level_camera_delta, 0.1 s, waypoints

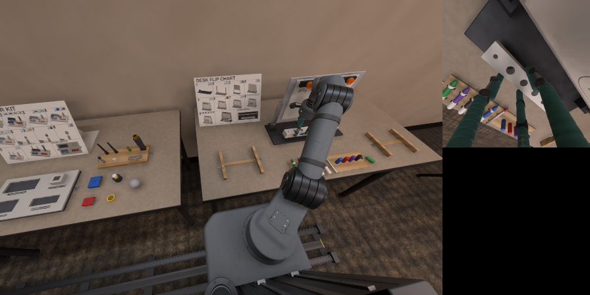R 468 658 626, 9 100 3, -18 -2 98, 57. Base. Camera 734, 0 79 61, 100 0 0

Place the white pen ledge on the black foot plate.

R501504500500500500492 B500500500
